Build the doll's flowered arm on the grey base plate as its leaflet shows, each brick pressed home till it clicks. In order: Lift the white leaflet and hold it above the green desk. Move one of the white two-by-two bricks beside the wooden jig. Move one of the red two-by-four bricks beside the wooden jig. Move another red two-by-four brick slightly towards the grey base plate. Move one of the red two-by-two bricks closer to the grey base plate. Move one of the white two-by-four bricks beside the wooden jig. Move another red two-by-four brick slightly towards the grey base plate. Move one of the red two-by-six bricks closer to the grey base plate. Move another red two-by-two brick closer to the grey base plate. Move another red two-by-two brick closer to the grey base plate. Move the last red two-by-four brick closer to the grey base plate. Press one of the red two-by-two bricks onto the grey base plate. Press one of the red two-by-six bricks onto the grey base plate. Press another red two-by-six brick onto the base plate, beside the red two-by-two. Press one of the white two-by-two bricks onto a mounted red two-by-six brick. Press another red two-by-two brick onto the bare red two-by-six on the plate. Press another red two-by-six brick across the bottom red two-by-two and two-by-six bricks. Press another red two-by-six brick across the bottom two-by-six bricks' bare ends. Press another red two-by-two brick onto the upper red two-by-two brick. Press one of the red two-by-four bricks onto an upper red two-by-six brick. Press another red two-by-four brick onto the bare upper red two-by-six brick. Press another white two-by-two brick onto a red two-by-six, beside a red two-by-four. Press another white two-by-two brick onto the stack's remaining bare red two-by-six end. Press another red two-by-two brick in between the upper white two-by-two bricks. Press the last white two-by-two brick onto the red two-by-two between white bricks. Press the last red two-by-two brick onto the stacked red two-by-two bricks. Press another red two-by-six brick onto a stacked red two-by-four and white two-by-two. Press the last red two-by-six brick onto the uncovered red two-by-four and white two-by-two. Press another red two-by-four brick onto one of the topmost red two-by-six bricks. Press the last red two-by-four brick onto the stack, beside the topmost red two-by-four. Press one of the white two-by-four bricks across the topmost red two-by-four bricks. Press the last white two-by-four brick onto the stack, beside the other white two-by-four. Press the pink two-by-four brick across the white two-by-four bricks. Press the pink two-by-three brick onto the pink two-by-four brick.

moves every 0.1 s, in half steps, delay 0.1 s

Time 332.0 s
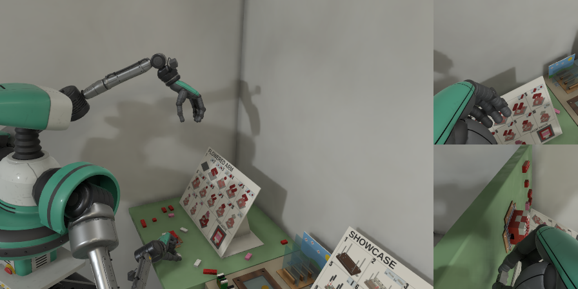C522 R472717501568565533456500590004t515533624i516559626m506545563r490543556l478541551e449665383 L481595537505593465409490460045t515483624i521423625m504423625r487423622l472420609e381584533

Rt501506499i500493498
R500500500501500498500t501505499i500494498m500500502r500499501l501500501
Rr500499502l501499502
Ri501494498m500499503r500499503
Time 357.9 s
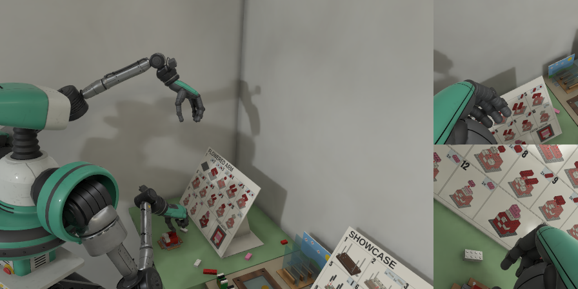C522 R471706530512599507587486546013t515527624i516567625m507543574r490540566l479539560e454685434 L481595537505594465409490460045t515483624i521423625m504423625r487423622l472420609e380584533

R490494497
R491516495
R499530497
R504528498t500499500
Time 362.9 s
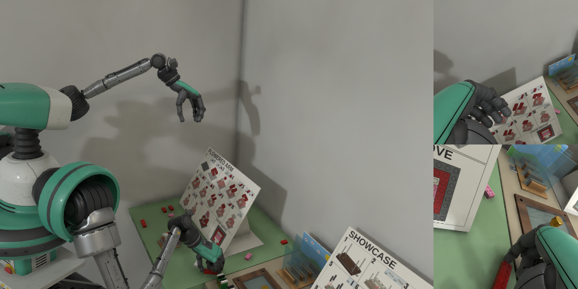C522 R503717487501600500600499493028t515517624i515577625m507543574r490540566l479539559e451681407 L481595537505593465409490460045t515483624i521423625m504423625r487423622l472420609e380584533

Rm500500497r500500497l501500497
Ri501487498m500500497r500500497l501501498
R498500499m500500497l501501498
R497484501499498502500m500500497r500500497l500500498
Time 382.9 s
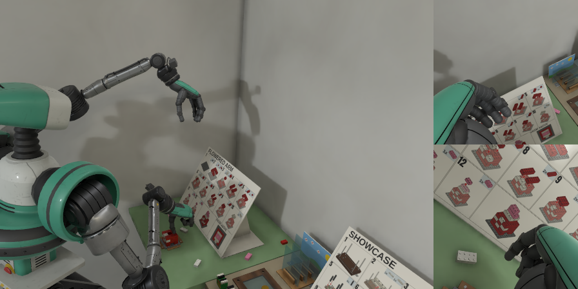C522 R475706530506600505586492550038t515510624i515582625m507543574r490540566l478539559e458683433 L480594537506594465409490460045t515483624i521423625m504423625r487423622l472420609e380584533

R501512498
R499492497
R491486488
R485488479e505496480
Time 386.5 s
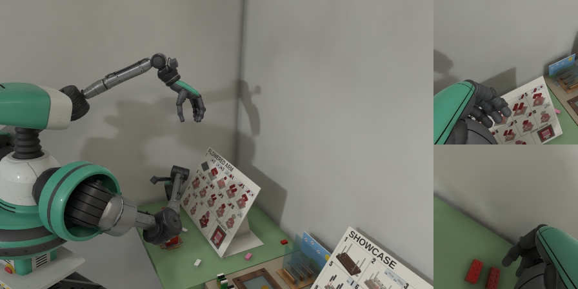C522 R457710583500600501459499591022t515521624i515572626m507543574r490540566l478539559e461662480 L481595538505594465409490460045t515483624i521423625m504423625r487423622l472420609e380584533

hold
hold
hold
R501512498502494501500
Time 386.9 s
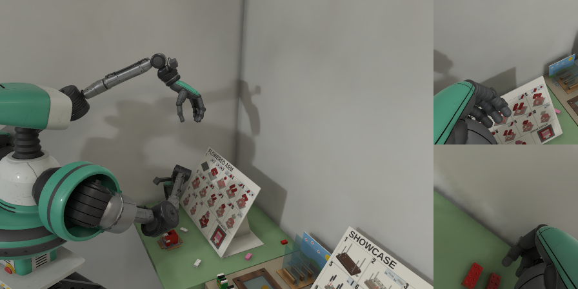C522 R457711584500600501455499589022t515521624i515572626m507543574r490540566l478539559e461661481 L481595537505594465409490460045t515483624i521423625m504423625r487423622l472420609e380584533

R504524498502490501500
R504528498501492498500
R501524498
R500518500500500500500
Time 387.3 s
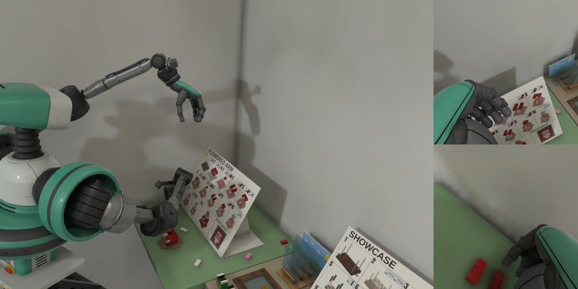C522 R458716584500600501451499587022t515521624i515572626m507543574r490540566l478539559e459662482 L481595538505593465409490460045t515483624i521423625m504423625r487423622l472420609e380584533

R500510500
hold
hold
Rt500504501i500493500
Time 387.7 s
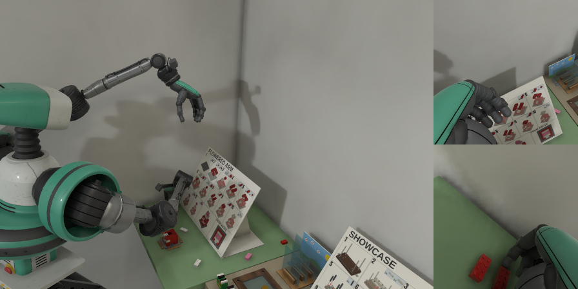C522 R458718584499600501451498587022t515521624i515572626m507543574r490540566l478539559e459662482 L481594537505594465409490460045t515483624i521423625m504423625r487423622l472420609e380584533

R498502499500498500500
Rt500505500i500493499
Rt500503500i501495500
R499504502t501506499i501494499r500500499
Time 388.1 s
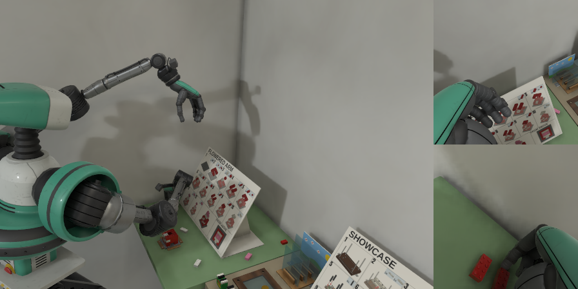C522 R457718584500600501450499587018t515522625i515567626m507543574r490540566l478539559e459662482 L481594537505594465409490460045t515483624i521423625m504423625r487423622l472420609e380584533

Rt501511498i501490498m500500498r500500497l501500498
Rt501515496i501488496m500500497
Rt501514497m500500497r500500497l501501497
Rt501515497i502487497m500500497r500500497
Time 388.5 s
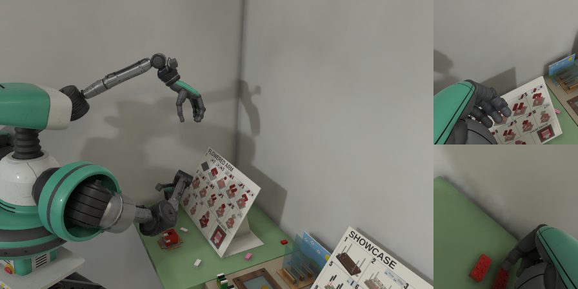C522 R458718584500600501450499587016t515523625i515565625m507544571r490540563l479539557e459661482 L481595537505594465409490460045t515483624i521423625m504423625r487423622l472420609e380584533

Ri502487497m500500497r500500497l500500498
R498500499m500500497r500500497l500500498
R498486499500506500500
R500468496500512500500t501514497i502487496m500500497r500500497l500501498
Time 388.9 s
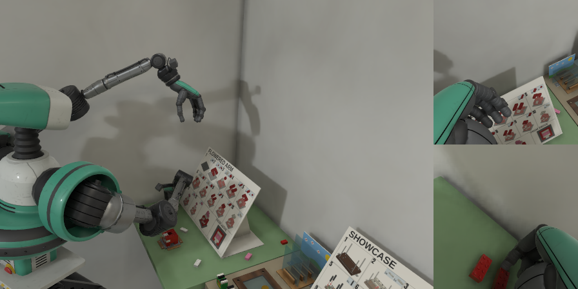C522 R457717584500600501451499587016t515524625i515565626m507544568r490540560l479540554e459662482 L481595538505593465409490460045t515483624i521423625m504423625r487423622l472420609e380584533

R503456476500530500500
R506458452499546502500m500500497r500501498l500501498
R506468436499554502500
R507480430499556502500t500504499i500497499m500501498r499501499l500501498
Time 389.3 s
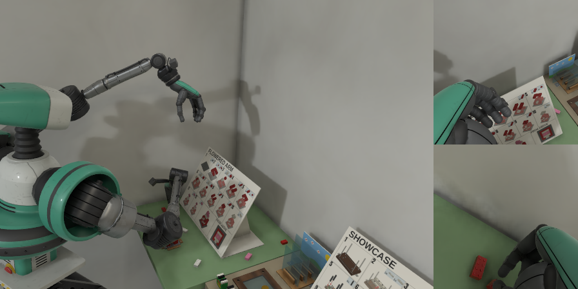C522 R458709575500600501479499598000t516537622i517553622m507544564r491541558l479541552e465668469 L481595537505593465409490460045t515483624i521423625m504423625r487423622l472420609e380584533

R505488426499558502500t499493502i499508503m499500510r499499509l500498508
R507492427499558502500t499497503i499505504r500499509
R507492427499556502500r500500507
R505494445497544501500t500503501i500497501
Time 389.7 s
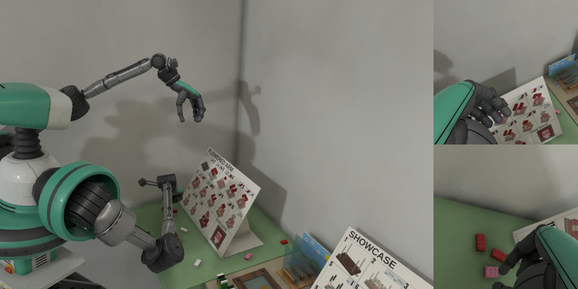C522 R459706560500600502520498598003t515533624i516558626m506543574r490540566l478539560e466676453 L481595538505593465409490460045t515483624i521423625m504423625r487423622l472420609e380584533

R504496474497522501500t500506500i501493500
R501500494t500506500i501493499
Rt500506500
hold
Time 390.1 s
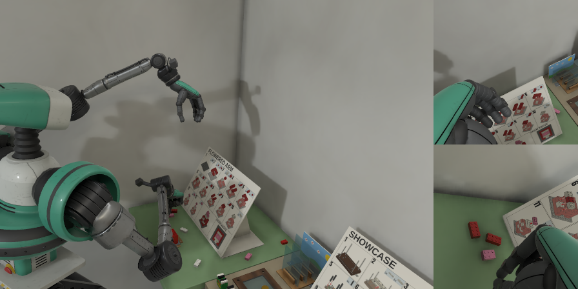C522 R460706557500600501530499595000t515539625i517552626m506544574r490540566l478539560e465677451 L481595538505593465409490460045t515483624i521423625m504423625r487423622l472420609e380584533

Rt500505498i501494498m500500499r500500499l501500499
Rm500500498r500500498l501500498
R494496510500490500500t500500499i500499500
R488494523500476500500t500491500i499510501m501500500r500501500l500501500
R482496538501464498500t500483500i498522501m500500502r500500501l500500501
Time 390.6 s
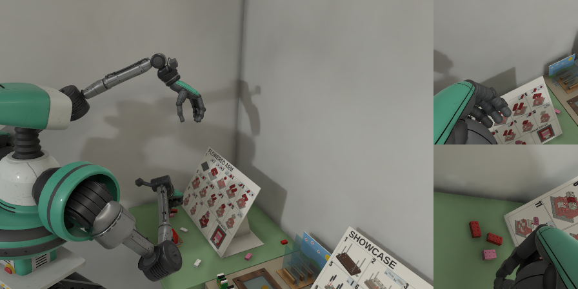C522 R459706558500600501525499597000t515539624i517552626m506544572r490540564l479539558e466676453 L481594537505594465409490460045t515483624i521423625m504423625r487423622l472420609e380584533

R477504549501454498500t500483500i499519499r500500502
R473508556500450500500i499513498
R472510558502448501500
R471512555503448499500
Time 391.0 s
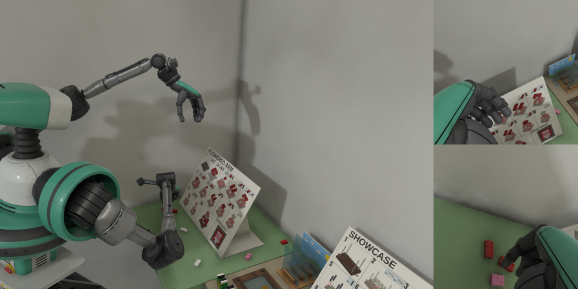C522 R454707569500600500491500600021t515522624i515572626m506544574r490540566l479539559e466671464 L481595537505594465409490460045t515483624i521423625m504423625r487423622l472420609e380584533

R474514552503452499500
R480516541503460499500
R487516529503468499500
R492512516500482500500
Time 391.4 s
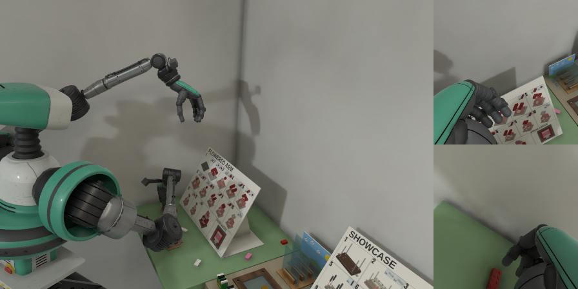C522 R449710578500600501460499592023t515521624i515573626m506544574r490540566l479539559e463666475 L481595538505594465409490460045t515483624i521423625m504423625r487423622l472420609e380584533

R497504505500494500500
hold
hold
R507504500500502500500
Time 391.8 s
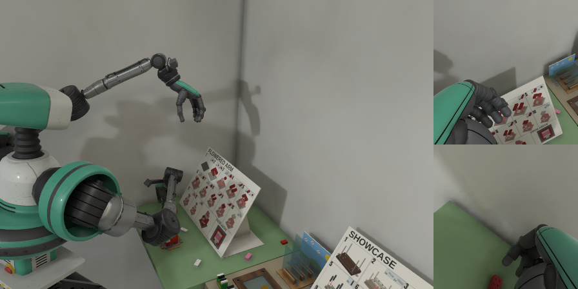C522 R449711580500600501455499589023t515521624i515573626m506544574r490540566l479539559e462665476 L481595537505594465409490460045t515483624i521423625m504423625r487423622l472420609e380584533

R512510500
R510516499500502500500
R504518500
R500520500
